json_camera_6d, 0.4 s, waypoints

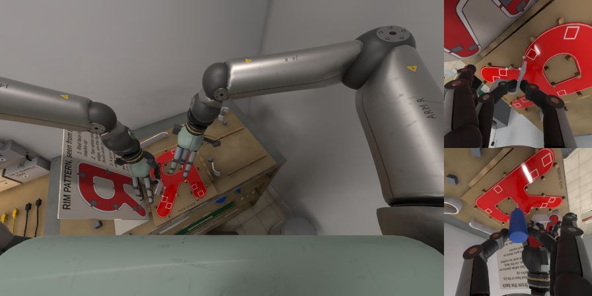R -143 18 550, -44 52 73, 0 81 -58, 28, tips 0 -24 144, 23 84 143, 0 23 146, -23 77 145. L -261 124 599, 12 65 75, 20 -75 63, 0, tips 0 11 144, 23 -78 145, 0 -7 147, -23 -84 143. Base. Head 0 55. Camera 672, 0 -57 -82
{"right": {"position": [-0.143, 0.018, 0.550], "rotation": [0.897, 0.261, 0.357, -0.004, 0.812, -0.583], "gripper": 0.028, "thumb": [0.000, -0.024, 0.144], "index": [0.023, 0.084, 0.143], "middle": [0.000, 0.023, 0.146], "ring": [-0.023, 0.077, 0.145]}, "left": {"position": [-0.261, 0.124, 0.599], "rotation": [-0.973, -0.071, 0.220, 0.197, -0.754, 0.627], "gripper": 0.000, "thumb": [0.000, 0.011, 0.144], "index": [0.023, -0.078, 0.145], "middle": [0.000, -0.007, 0.147], "ring": [-0.023, -0.084, 0.143]}, "base": [0.000, 0.000, 0.000], "head": [0.001, 0.961]}

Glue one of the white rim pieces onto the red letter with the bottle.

{"right": {"position": [-0.144, 0.019, 0.549], "rotation": [0.897, 0.262, 0.357, -0.005, 0.812, -0.583], "gripper": 0.014, "thumb": [0.000, -0.015, 0.142], "index": [0.023, 0.088, 0.139], "middle": [0.000, 0.009, 0.142], "ring": [-0.023, 0.077, 0.145]}, "left": {"position": [-0.263, 0.136, 0.618], "rotation": [-0.972, -0.066, 0.225, 0.195, -0.758, 0.623], "gripper": 0.000, "thumb": [0.000, 0.005, 0.142], "index": [0.023, -0.078, 0.145], "middle": [0.000, 0.001, 0.143], "ring": [-0.023, -0.089, 0.140]}, "base": [0.000, 0.000, 0.000], "head": [0.001, 0.960]}
